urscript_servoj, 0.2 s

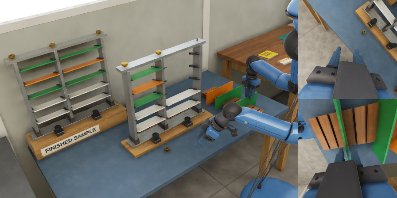R joints 41 -12 108 0 -96 -101, 291 -397 95, 0 0 -100, 86 -50 0, 24. L joints 3 -24 129 0 -69 7, 413 232 204, 59 3 -81, 15 -99 7, 42. Torso joints 679. Base. Camera 117 1239 1074, 39 -76 -52, -90 -42 -7
servoj([0.7107, -0.2144, 1.8934, -0.0014, -1.6821, -1.7558]) # right
rq_move(189) # right
servoj([0.0502, -0.4194, 2.2571, -0.0007, -1.2090, 0.1227]) # left
rq_move(141) # left
set_torso([0.679])
set_base([0.000, 0.000, 0.0000])

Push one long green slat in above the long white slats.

servoj([0.7109, -0.2152, 1.8704, -0.0011, -1.6569, -1.7559]) # right
set_base([0.000, 0.000, -0.0001])
